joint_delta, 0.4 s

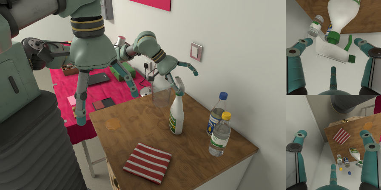R joints 119 10 -86 82 -108 128 121, 453 7 425, 0 0 -100, 0 100 0, 142, tips 0 -82 147, 71 41 147, -71 41 147. L joints 52 56 -31 105 -161 101 144, 612 413 255, 68 5 -73, -62 57 -54, 118, tips 0 67 146, 58 -33 147, -58 -33 147. Torso joints 485. Camera 662 -305 675, -26 78 -56, 95 30 -2

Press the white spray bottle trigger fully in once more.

L512493488497475517517491t500497500i497501500m503501500
